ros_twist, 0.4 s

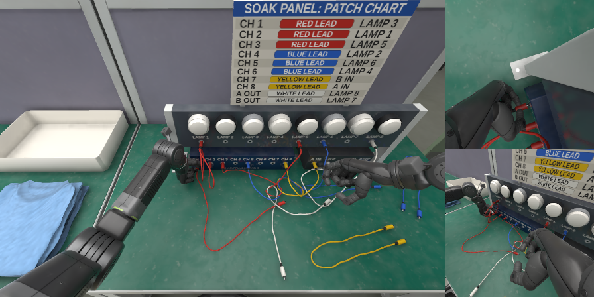R 346 -276 1027, -20 47 -86, 95 31 -6, 13, tips 17 27 106, 17 67 108, 6 43 74, -10 40 66, -21 39 60. L 564 92 839, 40 -71 -58, 6 -62 78, 0, tips 17 -36 106, 18 -56 109, 7 -45 63, -10 -44 55, -22 -42 51. Base. Head 0 47. Camera 70 -2 1486, 68 0 -73, 0 -100 0

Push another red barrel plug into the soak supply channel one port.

right_twist: {linear: {x: -0.002, y: 0.000, z: 0.001}, angular: {x: 0.00, y: 0.00, z: 0.00}}
right_gripper: {position: 0.013}
right_thumb: {thumb_x: 0.000, thumb_y: 0.000, thumb_z: 0.000}
right_index: {index_x: 0.000, index_y: 0.000, index_z: 0.000}
right_middle: {middle_x: 0.000, middle_y: 0.000, middle_z: 0.000}
right_ring: {ring_x: 0.000, ring_y: 0.000, ring_z: 0.000}
right_little: {little_x: 0.000, little_y: 0.000, little_z: 0.000}
left_twist: {linear: {x: 0.010, y: -0.002, z: 0.000}, angular: {x: 0.00, y: -0.02, z: 0.00}}
left_gripper: {position: 0.000}
left_thumb: {thumb_x: 0.000, thumb_y: 0.000, thumb_z: 0.000}
left_index: {index_x: 0.000, index_y: 0.000, index_z: 0.000}
left_middle: {middle_x: 0.000, middle_y: 0.000, middle_z: 0.000}
left_ring: {ring_x: 0.000, ring_y: 0.000, ring_z: 0.000}
left_little: {little_x: 0.000, little_y: 0.000, little_z: 0.000}
cmd_vel: {linear: {x: 0.000, y: 0.000}, angular: {z: 0.000}}
head: {pan: 0.00, tilt: 0.00}
